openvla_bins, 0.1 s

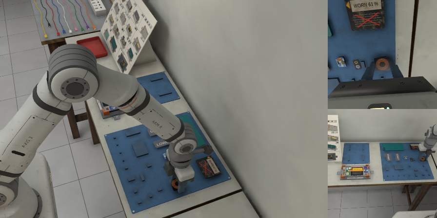R 45 239 1094, -3 70 71, 38 67 -64, 43. Camera 965, 2 -70 -71

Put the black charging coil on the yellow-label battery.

128 128 128 128 128 128 93
